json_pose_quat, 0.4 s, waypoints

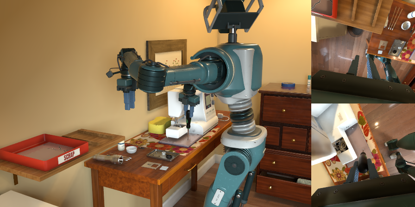R 312 -183 951, 12 -23 -97, -96 22 -17, 25. L 358 328 1095, 1 0 -100, 1 -100 0, 24. Base. Camera -365 1397 1382, 48 -85 -21, -87 -49 -2
{"right": {"position": [0.312, -0.183, 0.951], "rotation": [0.026, 0.613, -0.779, 0.128], "gripper": 0.025}, "left": {"position": [0.358, 0.328, 1.095], "rotation": [0.002, 1.000, 0.003, 0.003], "gripper": 0.024}, "base": [0.000, 0.000, 0.000]}

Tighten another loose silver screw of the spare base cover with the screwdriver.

{"right": {"position": [0.313, -0.175, 0.971], "rotation": [0.049, 0.729, -0.672, 0.124], "gripper": 0.000}, "left": {"position": [0.359, 0.327, 1.096], "gripper": 0.025}, "base": [-0.001, 0.000, 0.000]}
